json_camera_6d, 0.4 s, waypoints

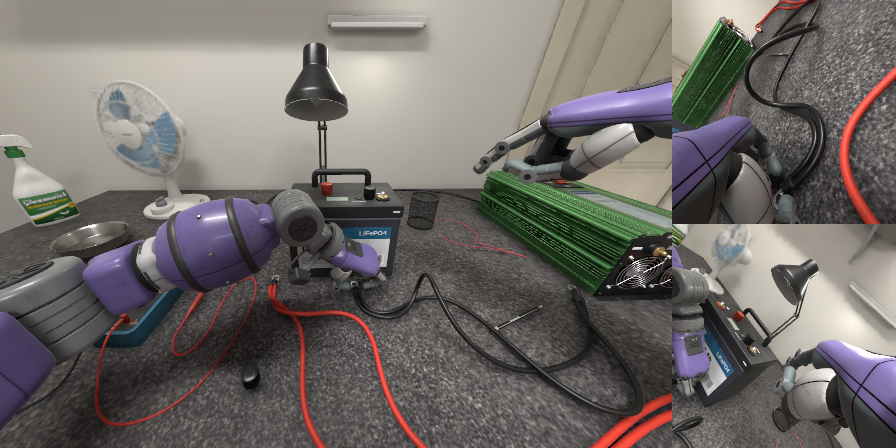R 237 -39 270, 0 63 77, -47 -68 56, 0, tips 33 78 94, 29 110 122, 5 41 64, -10 37 59. L 41 134 471, -3 71 70, -100 4 -8, 12, tips 18 -28 107, 18 -67 108, 6 -43 74, -10 -40 66. Base. Head 0 29. Camera 347, 0 -88 -48
{"right": {"position": [0.237, -0.039, 0.270], "rotation": [-0.882, 0.362, -0.301, -0.471, -0.683, 0.558], "gripper": 0.000, "thumb": [0.033, 0.078, 0.094], "index": [0.029, 0.110, 0.122], "middle": [0.005, 0.041, 0.064], "ring": [-0.010, 0.037, 0.059]}, "left": {"position": [0.041, 0.134, 0.471], "rotation": [0.089, 0.703, -0.705, -0.996, 0.042, -0.085], "gripper": 0.012, "thumb": [0.018, -0.028, 0.107], "index": [0.018, -0.067, 0.108], "middle": [0.006, -0.043, 0.074], "ring": [-0.010, -0.040, 0.066]}, "base": [0.000, 0.000, 0.000], "head": [0.000, 0.498]}

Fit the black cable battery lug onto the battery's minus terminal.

{"right": {"position": [0.237, -0.039, 0.270], "rotation": [-0.882, 0.362, -0.301, -0.471, -0.683, 0.558], "gripper": 0.000, "thumb": [0.033, 0.078, 0.095], "index": [0.029, 0.110, 0.122], "middle": [0.005, 0.041, 0.064], "ring": [-0.010, 0.037, 0.058]}, "left": {"position": [0.042, 0.143, 0.475], "rotation": [0.092, 0.696, -0.712, -0.996, 0.049, -0.081], "gripper": 0.013, "thumb": [0.018, -0.028, 0.107], "index": [0.018, -0.067, 0.108], "middle": [0.006, -0.043, 0.074], "ring": [-0.010, -0.041, 0.067]}, "base": [0.000, 0.000, 0.000], "head": [0.000, 0.498]}
